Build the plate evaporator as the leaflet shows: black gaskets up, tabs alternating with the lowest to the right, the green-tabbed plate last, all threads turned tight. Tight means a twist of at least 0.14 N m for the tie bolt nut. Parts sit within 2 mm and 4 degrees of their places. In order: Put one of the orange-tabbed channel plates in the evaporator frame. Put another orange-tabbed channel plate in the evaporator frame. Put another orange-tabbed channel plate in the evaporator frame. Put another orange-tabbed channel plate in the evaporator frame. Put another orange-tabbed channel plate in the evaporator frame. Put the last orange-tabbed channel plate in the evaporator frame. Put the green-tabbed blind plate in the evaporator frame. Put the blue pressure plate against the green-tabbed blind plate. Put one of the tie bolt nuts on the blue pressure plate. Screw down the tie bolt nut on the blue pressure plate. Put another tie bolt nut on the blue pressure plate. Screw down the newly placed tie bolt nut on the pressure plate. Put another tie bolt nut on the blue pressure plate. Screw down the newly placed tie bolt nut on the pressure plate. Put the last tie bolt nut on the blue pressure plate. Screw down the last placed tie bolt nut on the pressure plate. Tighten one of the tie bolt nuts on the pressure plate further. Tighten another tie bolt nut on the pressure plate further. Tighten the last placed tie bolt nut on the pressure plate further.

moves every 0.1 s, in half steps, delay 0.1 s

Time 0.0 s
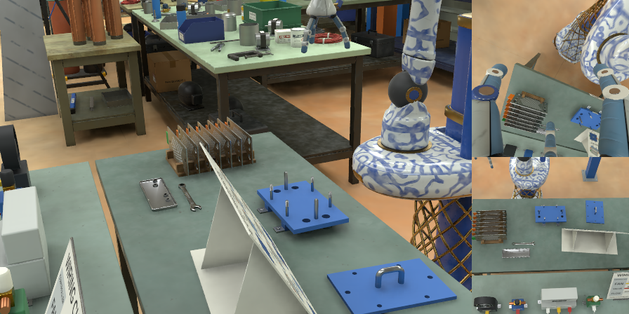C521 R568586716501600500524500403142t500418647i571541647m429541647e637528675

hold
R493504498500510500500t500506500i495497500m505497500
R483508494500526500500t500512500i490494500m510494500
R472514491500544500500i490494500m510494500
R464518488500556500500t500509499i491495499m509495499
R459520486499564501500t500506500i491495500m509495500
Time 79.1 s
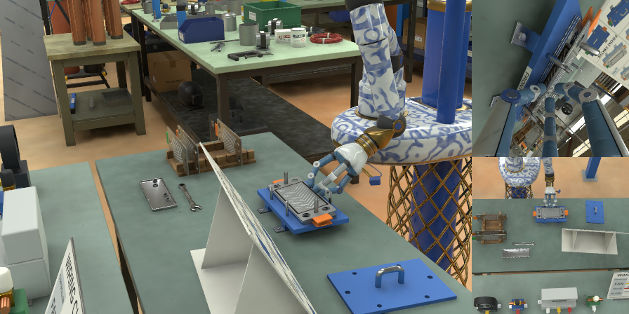C521 R550650592421555472448416483021t500481647i516509647m484509647e582537625

R511442503t500499500i500501500
R507436502t500501500
R504446502
R501466501
hold
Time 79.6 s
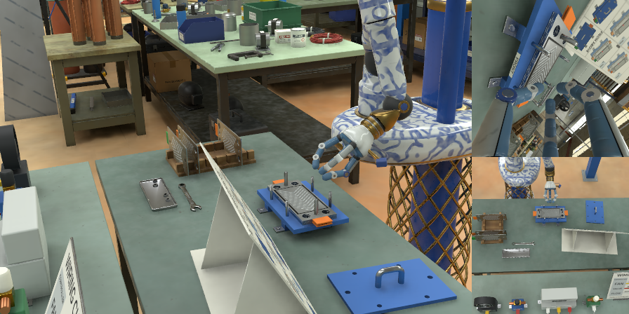C521 R552637593421555472448416483025t500480647i517510647m482510647e587526635

R500498500
hold
R499500499499500499500
R483498500489508494500
R462496501478516488500
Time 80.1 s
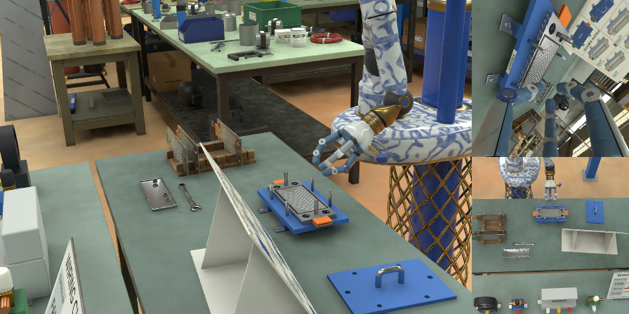C521 R552636593421555472447417484024t500480647i517510647m482510647e586525635

R439496503468526481500
R425496503460532475500
R416496502454536472500
R412494504453536471500
R413494511454536472500
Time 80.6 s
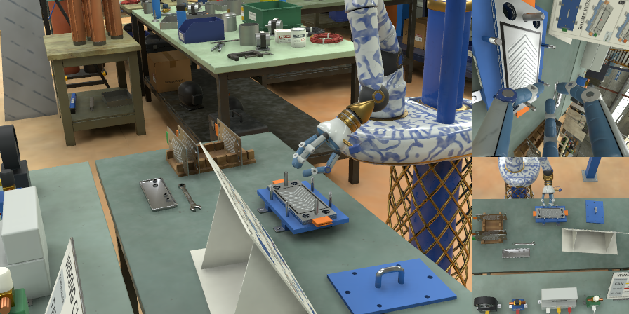C521 R534636593426562474433431527024t500480647i517510647m482510647e577523645

R415494518454538472500
R426494538458540471500
R435494559460540469500
R440492576461542468500e481482573
R444492584464544468500
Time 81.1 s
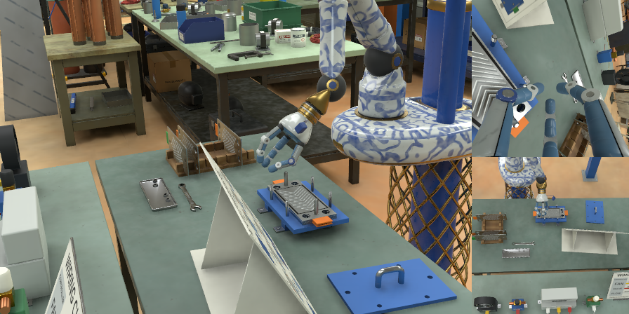C521 R516635600433569474436465568024t500480647i517510647m482510647e571521656

R447492586467546468500
R449492585467546468500
R447494586468548470500
R447494586470548471500
R459496570477540475500
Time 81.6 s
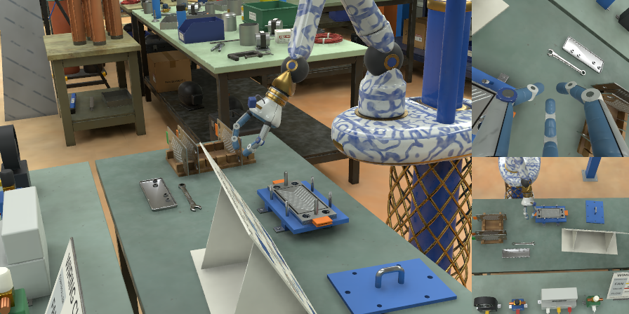C521 R501634625445581477472509596024t500480647i517510647m482510647e569517674

R472496549485530484500
R478498535489522488500
R481500532492518488500e518500447
R478496532490518490500e521502433
R472492543488526487500
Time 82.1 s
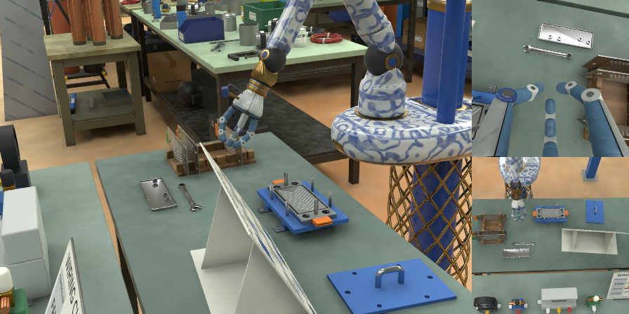C521 R494633637452585478499524597024t500480647i517510647m482510647e573516666

R457494571485542478500
R448496591484552471500
R448494599485556470500
R467494601488556470500
R493494600492558466500
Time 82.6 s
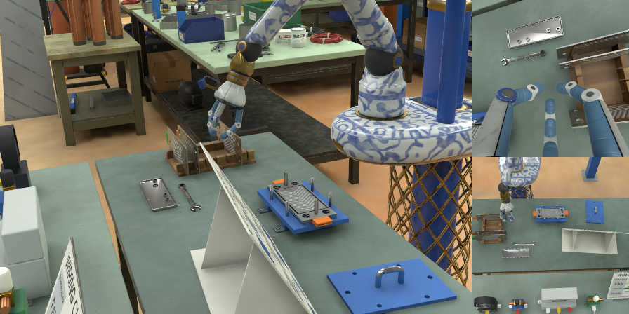C521 R484632654462591482538533587024t500480647i517510647m482510647e569521658

R519496595497558465500
R536498590501556463500
R543498589505554465500
R542498584508552465500
R534508567508542470500
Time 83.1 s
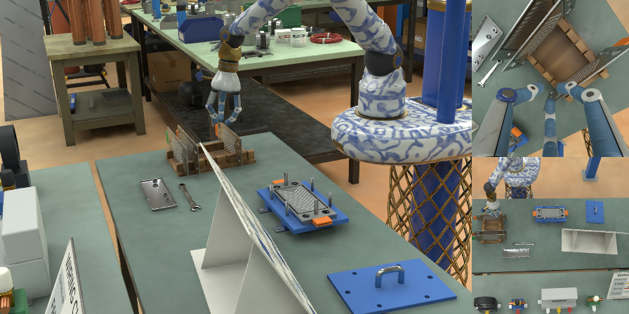C521 R489631679486599494583515554024t500480647i517510647m482510647e562527654

R520524541506526480500
R509526519504512490500e479526490
R504514507e492514491
R501504501500502500500
hold
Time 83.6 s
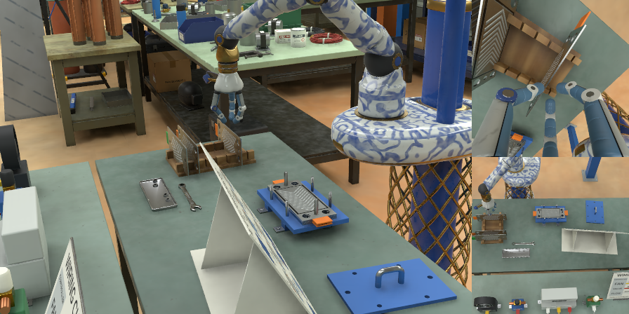C521 R494634690500600500594500534024t500480647i517510647m482510647e556533652

R500500500
R499506501t500502500i499499500m502499500
R496518504t500506497i491495496m508495496
R496528504t500502500i498499500m502499500
R496532501t500503499i495497498m505497498
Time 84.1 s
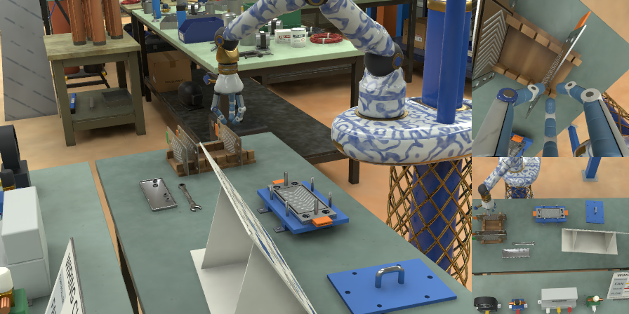C521 R494637690500600500594500534016t500483645i513508645m486508645e554535653

R497530500t500510496i488493493m512493493
R496526498t500499501i501500501m499501501
R496518498t500504498i494496497m506497497
Rt500504498i495496497m505497498
Rt500498502i505503503m496502503
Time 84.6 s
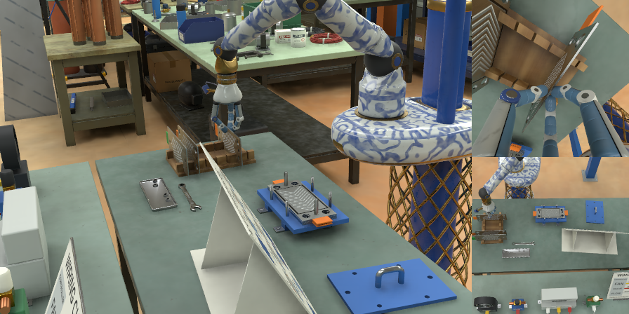C521 R493644690500600500594500534006t500487644i508505643m492505643e551538653

Rt500495503i504502504m495502504
Ri502501504m498501504
Ri498499501m502499501
Ri496497500m504498500
Rt500499500i495497500m505497500
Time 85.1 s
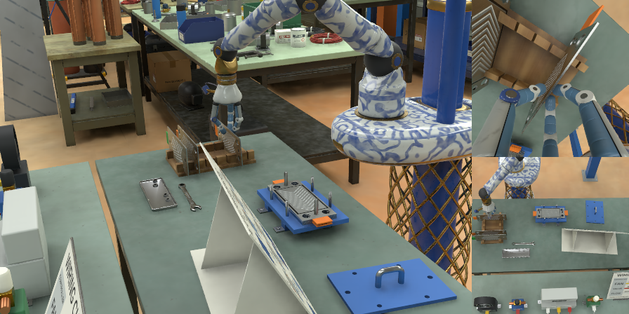C521 R493643690500600500594500534010t500483647i509505647m490506647e551538653

Ri495497500
Rm504497500
Rt500507497i492496495m507496495
Rt500517492i481489485m519489486
Rt500502500i497499499m503499499
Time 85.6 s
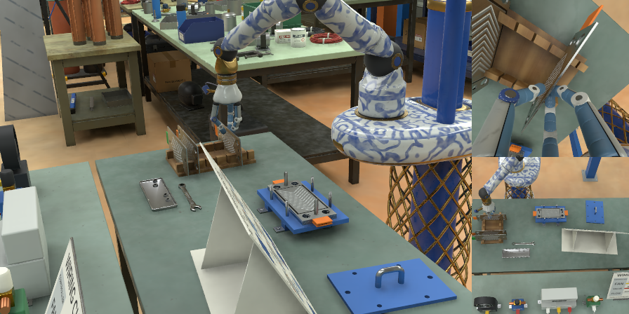C521 R493643690500600500594500534003t500485646i506503647m494503647e551538653

Rt500500501i495498497m505498497
Rt500509496i483491489m517491489
Rt500519488i472484476m527485477
Rt500521486i470483472m530483473
Rt500521487i469483473
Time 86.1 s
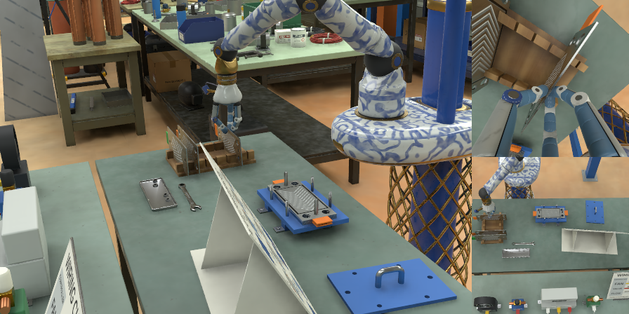C521 R493644690500600500594500534000t500488645i505502646m495502646e551538653

Rm530484474
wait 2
R500480500
R500460500
R500446500
R501440499
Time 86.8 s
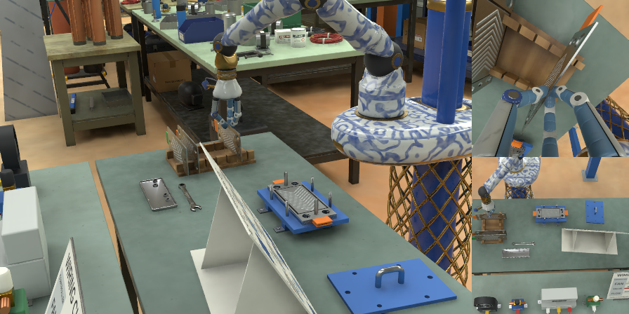C521 R493638690500600500594500534000t500488645i504502646m495502646e553536653

R500426500
R501414501501496499500
R497414506503482494500
R493422510506466492500
R488434514510448488500
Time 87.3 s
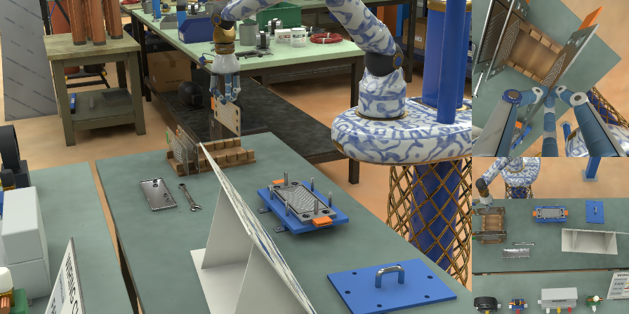C521 R492616691502600502589497546000t500489645i504502646m495501646e560528655

R487444518515434483500
R485448519517426483500
R484448521517424486500
R485450519519426488500
R487452518521426491500
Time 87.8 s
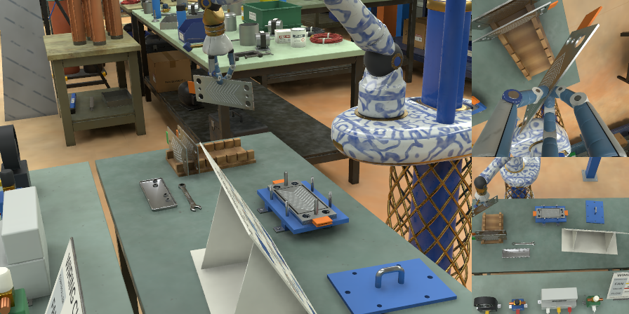C521 R488602697508598521541478588000t500489645i504502646m495501646e560527658

R490462512521428493500
R494474508523428498500e538476488
R497496503523426501500
R502518496523426503500
R507538490522426506500
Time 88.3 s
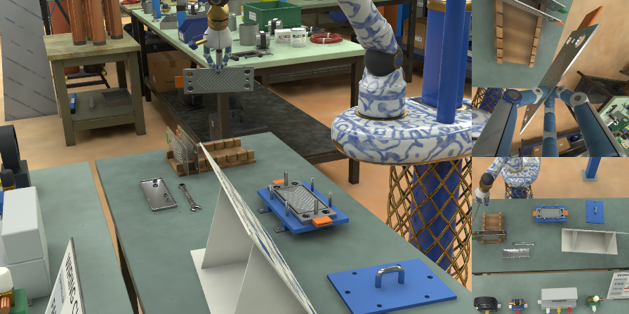C521 R486597699492592538484461591000t500489645i504502646m495501646e567523657

R510550485522426509500
R512554483520426512500
R510556485517426515500
R512556486514426517500
R512558486512424519500
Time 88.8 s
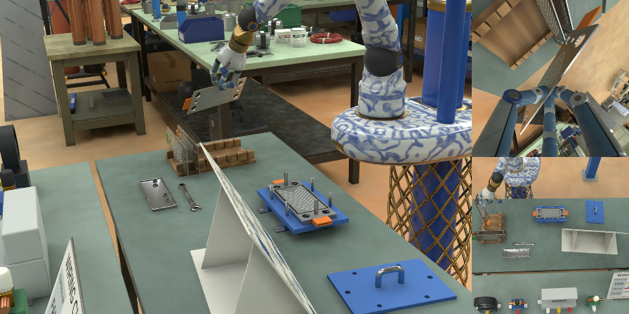C521 R487612695453581534435442549000t500489645i504502646m495501646e583514660

R512556489511426520500
R510556490507426521500
R509556492504426521500
R509558492501426521500e420530526
R510562490500432520500
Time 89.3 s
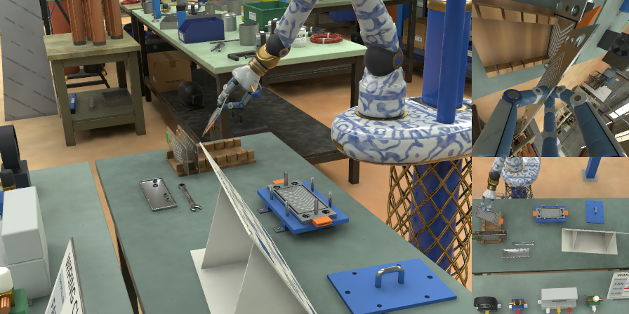C521 R489625691428569501431428501000t500489645i504502646m495501646e577514667

R510562490498442516500
R509556497496462510500
R506548500496482504500
R503530500
hold
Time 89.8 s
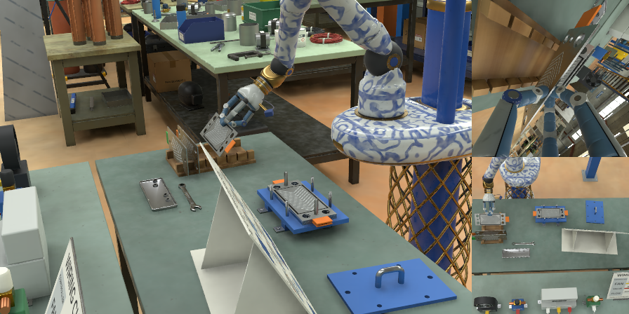C521 R490638688426562473442422479000t500489645i504502646m495501646e555528669

hold
hold
R488506490
R478516480
R488524484
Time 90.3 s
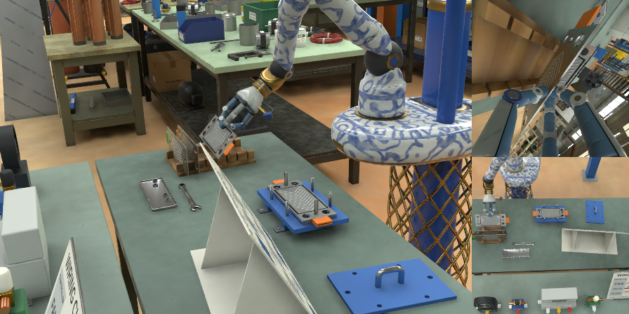C521 R488641686426562473442422479000t500489645i504502646m495501646e552530668

R502526496
R511530503
R513532505
R510532504
R507534502500498500500
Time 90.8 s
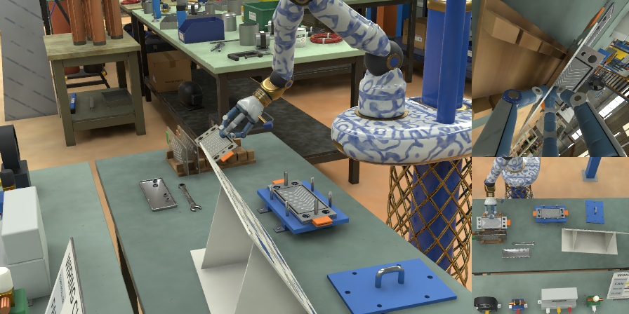C521 R490648686426561473442421480000t500487646i504502646m495502646e546537667

R504536502t500522486e473536492
R503536500e476534492
R500524500
Rt500526484
hold
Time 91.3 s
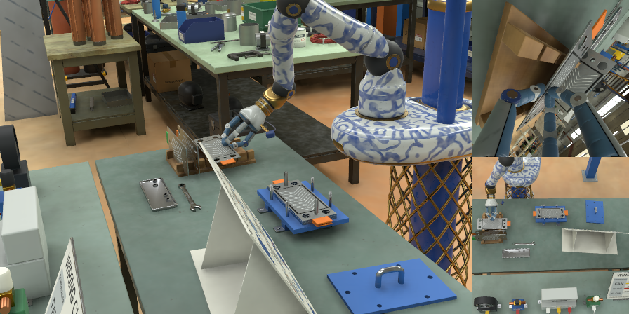C521 R491654687425560473444420479002t500483647i504502646m495502646e541543667

hold
R500500500500500500500
hold
hold
hold
R500500500500500500500
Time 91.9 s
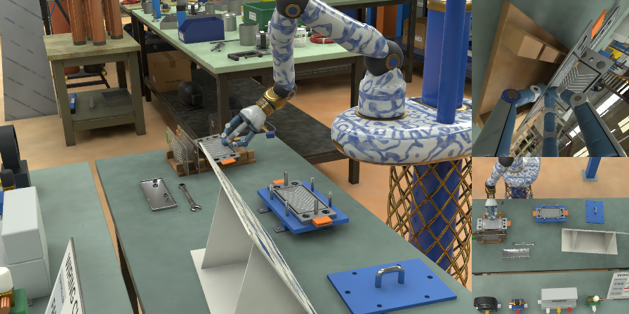C521 R491653687424559472445419480002t500484647i504502646m495502646e541544667

hold
Ri471483473m529484474
Ri472483473
Rt500525485i473484474m527484475
Rt500518489i483489483m517490484
Rt500506496i502500496m498500496
Rt500498500i515507501m486507501
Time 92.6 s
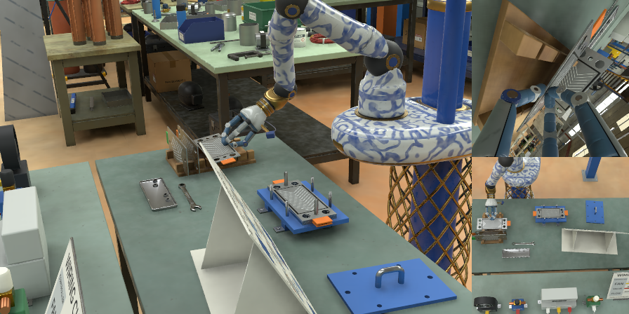C521 R491653687423558472446418480002t500485646i505503645m494503644e541544668

Rt500496500i516506502m485507502
Rt500495501i515506503m486506503
Ri507503501m494503501
Rt500498500i501501500m499501500
R503500500500500497500m502500500
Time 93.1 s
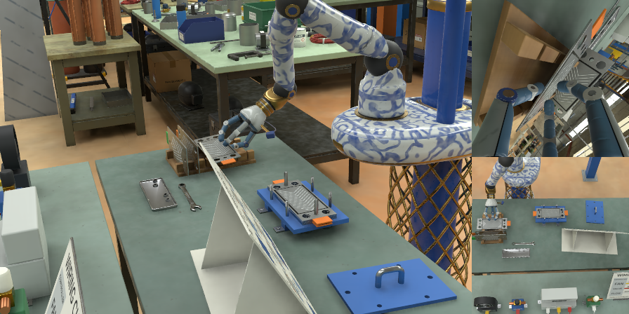C521 R491653687424559472445419480028t500479647i520509646m480509646e541544667

R513502505502500493500t500500499i498500500
R524504508503500494500t500501499i498500500
R525500509t500502500i498500500m502500500
R522488509500502497500t500496500i504503500m496503500
R513466505502500493500t500490500i509506500m491506500
